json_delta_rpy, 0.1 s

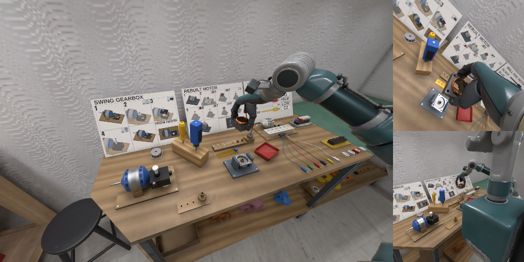R 528 -252 1096, -1 1 -100, 96 27 0, 54, tips 15 11 125, 24 80 125, 7 80 125, -10 43 56, -22 42 51. Base. Head -9 36. Camera 140 -19 1362, 80 -12 -59, -16 -99 0

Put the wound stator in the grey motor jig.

{"arm": {"position": {"x": -1.8, "y": -9.8, "z": -22.0}, "rotation": {"roll": -0.2, "pitch": 0.0, "yaw": -1.1}, "grip": 0.40}}
